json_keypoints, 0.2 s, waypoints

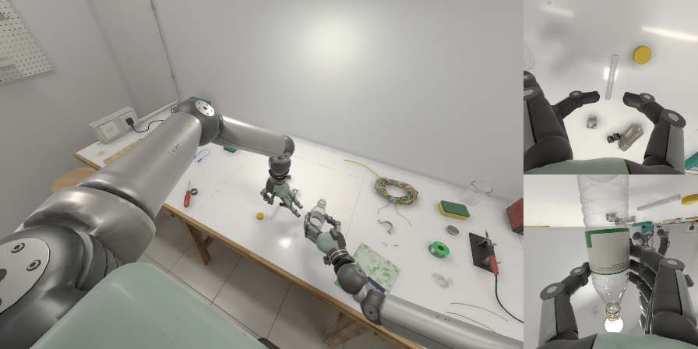R 591 70 116, 74 63 -22, -65 76 0, 49, tips 0 -35 144, 23 32 146, 0 31 146, -23 30 146. L 613 248 67, 0 0 -100, -8 100 0, 31, tips 0 26 130, 23 -103 129, 0 -23 130, -23 -99 132. Camera 126 41 768, 61 35 -71, 49 -87 0
{"right": {"points": [501.9, -5.7, 142.6, 613.3, 43.7, 116.1, 569.0, 96.1, 116.0], "thumb": [0.0, -35.1, 144.3], "index": [23.0, 31.6, 146.4], "middle": [0.0, 31.3, 145.9], "ring": [-23.0, 30.4, 146.0]}, "left": {"points": [612.8, 247.6, 186.9, 611.1, 273.5, 67.0, 615.2, 222.7, 66.8], "thumb": [0.0, 25.9, 129.6], "index": [23.0, -102.8, 129.0], "middle": [0.0, -22.7, 130.1], "ring": [-23.0, -99.0, 132.4]}}

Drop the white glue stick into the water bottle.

{"right": {"points": [501.5, -6.4, 139.5, 608.1, 48.6, 112.5, 573.2, 89.7, 112.2], "thumb": [0.0, -3.0, 134.2], "index": [23.0, 13.7, 142.4], "middle": [0.0, 12.8, 141.3], "ring": [-23.0, 14.7, 141.7]}, "left": {"points": [614.8, 244.5, 186.8, 615.0, 270.3, 66.9, 615.9, 220.1, 66.6], "thumb": [0.0, 24.5, 129.3], "index": [23.0, -103.5, 129.1], "middle": [0.0, -23.3, 130.1], "ring": [-23.0, -103.2, 128.2]}}
